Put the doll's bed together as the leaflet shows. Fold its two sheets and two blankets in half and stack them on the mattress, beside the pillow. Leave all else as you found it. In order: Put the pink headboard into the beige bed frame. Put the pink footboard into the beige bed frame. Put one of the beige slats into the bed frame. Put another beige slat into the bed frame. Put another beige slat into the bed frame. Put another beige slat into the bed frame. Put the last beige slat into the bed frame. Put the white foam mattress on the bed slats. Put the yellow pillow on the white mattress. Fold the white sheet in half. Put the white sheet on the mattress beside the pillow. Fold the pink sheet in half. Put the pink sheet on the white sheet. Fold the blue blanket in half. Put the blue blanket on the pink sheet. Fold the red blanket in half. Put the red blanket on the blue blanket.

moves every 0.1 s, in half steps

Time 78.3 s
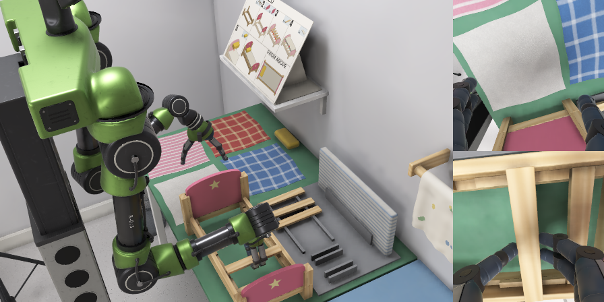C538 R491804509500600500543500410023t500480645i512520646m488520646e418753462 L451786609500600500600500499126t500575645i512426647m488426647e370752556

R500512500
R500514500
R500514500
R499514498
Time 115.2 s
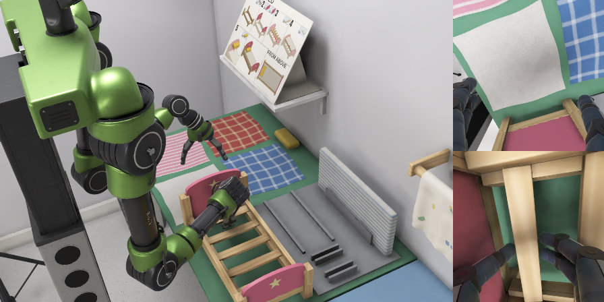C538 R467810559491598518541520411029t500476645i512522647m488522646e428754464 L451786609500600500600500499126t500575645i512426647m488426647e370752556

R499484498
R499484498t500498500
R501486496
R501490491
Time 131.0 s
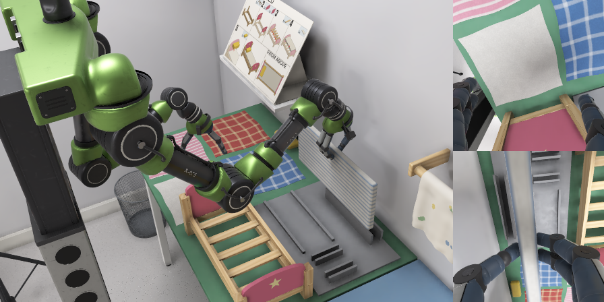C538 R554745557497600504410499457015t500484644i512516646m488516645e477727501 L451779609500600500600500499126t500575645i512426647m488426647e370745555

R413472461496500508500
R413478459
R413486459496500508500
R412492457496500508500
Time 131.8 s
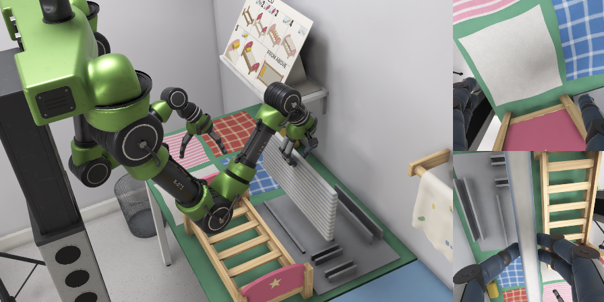C538 R525740544489599501410491458015t500484644i512516646m488516645e463738493 L451779609500600500600500499126t500575645i512426647m488426647e370745555

R417502460494500513500
R422504462494500513500
R434504467494500513500
R447502473495500510500
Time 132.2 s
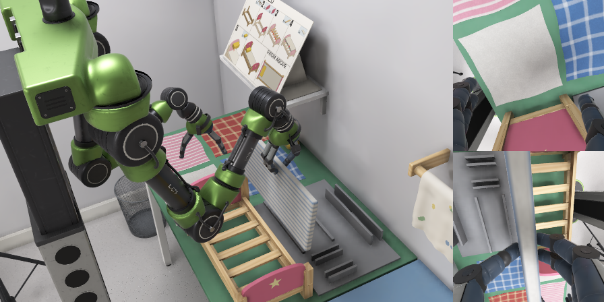C538 R512741537483599498411484458015t500484644i512516646m488516645e457741490 L451779609500600500600500499126t500575645i512426647m488426647e370745556

R462500481496498508500
R473500488497498505500
hold
R492498496499500503500
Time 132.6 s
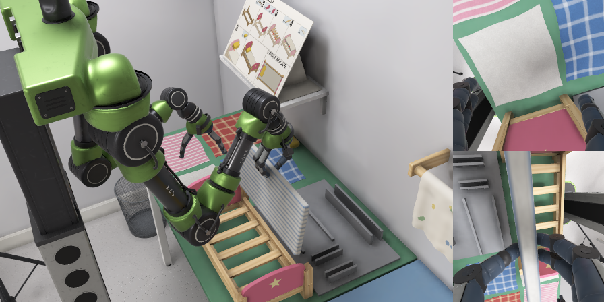C538 R507741535480598496412480458015t500484644i512516646m488516645e454742488 L451779609500600500600500499126t500575645i512426647m488426647e370745556

hold
R497498499
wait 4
R499500498
hold
Rm500484493
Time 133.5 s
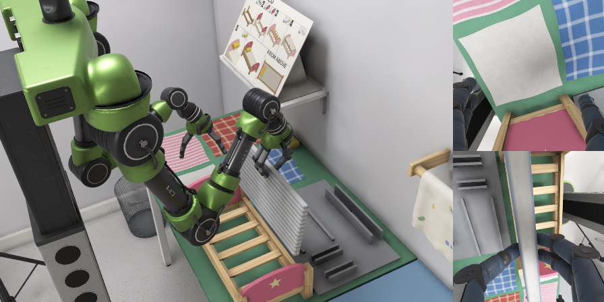C538 R506741535479598496412479458015t500484644i512516646m488516645e455742488 L451779609500600500600500499126t500575645i512426647m488426647e370745556

hold
R497498499
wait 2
R497500499
R496504499499500503500
R494508500497502505500
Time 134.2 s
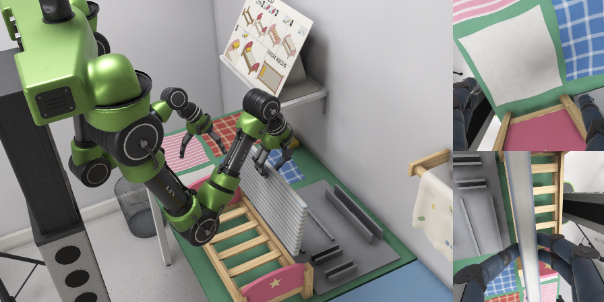C538 R506742535478598496412478458015t500484644i512516646m488516645e454742488 L451779609500600500600500499126t500575645i512426647m488426647e370745556

R492512501497502505500
R492512501497500505500
R492512501497500505500
R494512500497500505500
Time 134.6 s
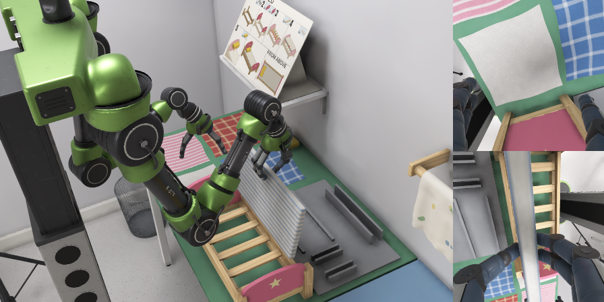C538 R505744535475597494412475459015t500484644i512516646m488516645e454742488 L451779609500600500600500499126t500575645i512426647m488426647e370745556

R493512498497500505500
R493512498497500505500
R493512498497500505500
R494512500497502505500
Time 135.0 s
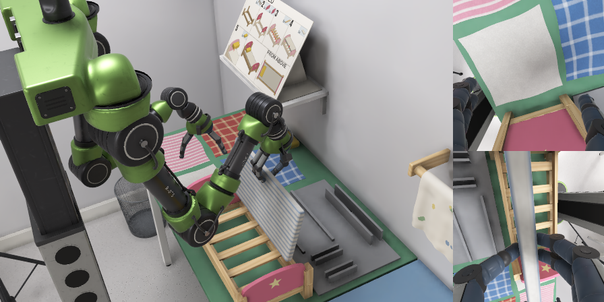C538 R504746535472596493413472459015t500484644i512516646m488516645e454742488 L451779609500600500600500499126t500575645i512426647m488426647e370745556

R496512499497502505500
R495512497497500505500
R495512497497500505500
R495512497497500505500
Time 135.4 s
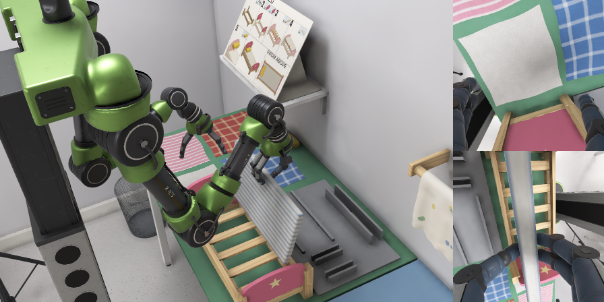C538 R503748535470595491414469460015t500484644i512516646m488516645e453742488 L451779609500600500600500499126t500575645i512426647m488426647e370745556

R495512497497500505500
R495514497497500505500
R495514497497500505500
R495512497497500505500
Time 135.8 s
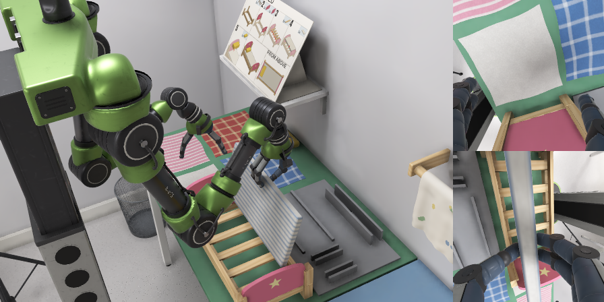C538 R503751535466594490415465461015t500484644i512516646m488516645e453742487 L451779609500600500600500499126t500575645i512426647m488426647e370745556

R497512497497500505500
R497512497497500505500
R497514497497500505500
R495514497497500505500
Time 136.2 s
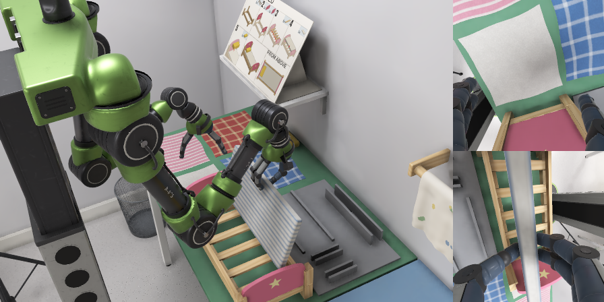C538 R502754535464592488416462461015t500484644i512516646m488516645e453742487 L451779609500600500600500499126t500575645i512426647m488426647e370745556

R495512497497500505500
R495512497498500507500
R495512497498500507500t500517493i500483493m500483492
R497514497497500505500
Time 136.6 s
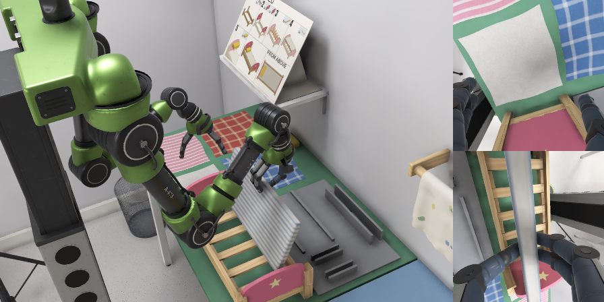C538 R502756535460591487417458462015t500484644i512516646m488516645e453742487 L451779609500600500600500499126t500575645i512426647m488426647e370745556

R497514497497500505500
R495514497497500505500
R495512497498500507500
R495512497498500507500
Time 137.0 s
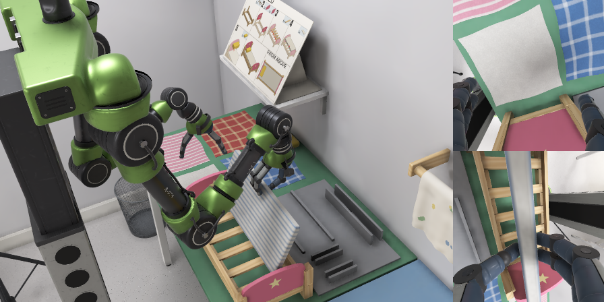C538 R501759534457589486419455463015t500484644i512515646m488516645e453742487 L451779609500600500600500499126t500575645i512426647m488426647e370745556

R497512497496500508500
R497514497496500506500
R497512499496500506500
R495514497496500508500
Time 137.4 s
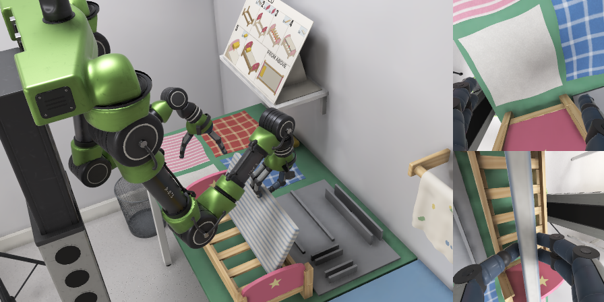C538 R501761534454587484421451464015t500484644i512515646m488516645e453742487 L451779609500600500600500499126t500575645i512426647m488426647e370745556

R495512497498500507500
R495512497498500507500
R497512497496500508500
R497514497496500508500
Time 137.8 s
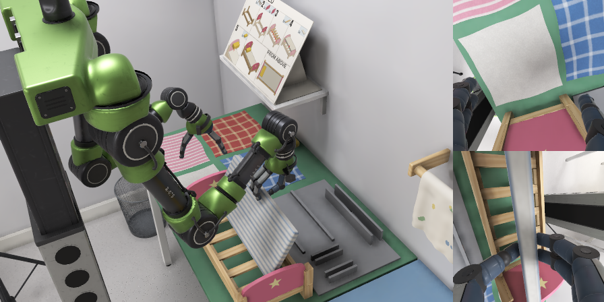C538 R500763534450585482423447465015t500484644i512515646m488516645e454742487 L451779609500600500600500499126t500575645i512426647m488426647e370745556

R497514497496500508500
R495514497496500508500
R495512497496500508500
R495512497496500508500
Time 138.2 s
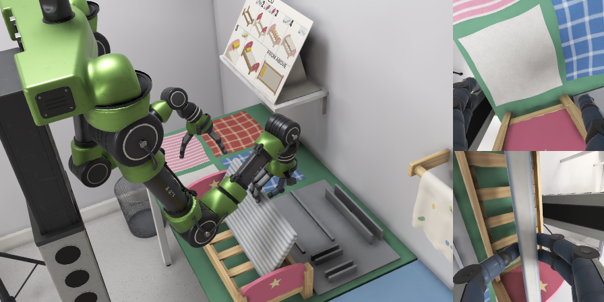C538 R499766534446582480426443466015t500484644i512515646m488516645e454742487 L451779609500600500600500499126t500575645i512426647m488426647e370745556

R497512497496500508500
R497512497496500508500
R497514497496500508500
R496514499496500508500
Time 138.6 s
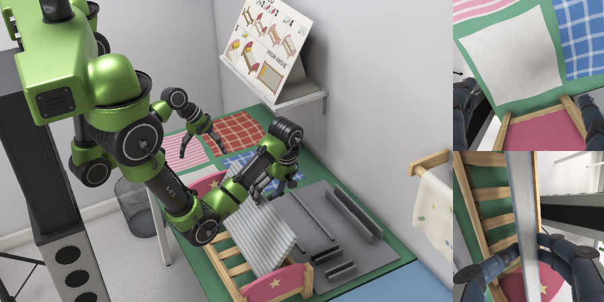C538 R499768533442579478428439467015t500484644i512515646m488516645e455742488 L451779609500600500600500499126t500575645i512426647m488426647e370745556

R495514497496500508500
R495512497496500508500
R495514497496500508500
R497512499498500507500
